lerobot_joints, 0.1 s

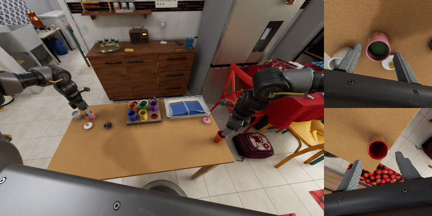R joints 110 38 -122 120 -66 4 -73, 458 -277 138, 0 0 -100, 87 -49 0, 66. L joints 98 61 -122 76 -67 10 76, 495 576 67, -1 -1 -100, -50 -87 1, 63. Torso joints 740. Base. Camera 127 12 632, 64 10 -76, 15 -99 0
{"right_j1.pos": 109.7, "right_j2.pos": 38.5, "right_j3.pos": -121.6, "right_j4.pos": 119.5, "right_j5.pos": -66.1, "right_j6.pos": 4.5, "right_j7.pos": -73.0, "right_grip.pos": 60, "left_j1.pos": 97.8, "left_j2.pos": 61.3, "left_j3.pos": -121.6, "left_j4.pos": 76.1, "left_j5.pos": -67.0, "left_j6.pos": 10.0, "left_j7.pos": 76.0, "left_grip.pos": 57, "t1.pos": 739.9, "forward.pos": 0.0, "left.pos": 0.0, "turn_left.pos": 0.0}

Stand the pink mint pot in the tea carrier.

{"right_j1.pos": 109.7, "right_j2.pos": 38.5, "right_j3.pos": -121.7, "right_j4.pos": 119.5, "right_j5.pos": -66.1, "right_j6.pos": 4.5, "right_j7.pos": -72.9, "right_grip.pos": 60, "left_j1.pos": 95.0, "left_j2.pos": 60.7, "left_j3.pos": -121.2, "left_j4.pos": 75.2, "left_j5.pos": -64.5, "left_j6.pos": 9.5, "left_j7.pos": 76.2, "left_grip.pos": 57, "t1.pos": 740.0, "forward.pos": 0.0, "left.pos": 0.0, "turn_left.pos": 0.0}
